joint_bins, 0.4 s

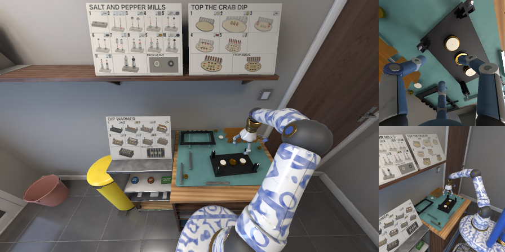R joints 44 40 31 87 -22 59 -125, 541 -199 133, 1 1 -100, -46 89 0, 72, tips 0 -44 147, 38 22 147, -38 22 146. Torso joints 582. Base. Camera 24 149 755, 76 -1 -65, -2 -100 0

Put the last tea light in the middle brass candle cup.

94 155 130 61 120 160 124 128 128 128 128 128 128 128 128 128 128 128 128 128 128
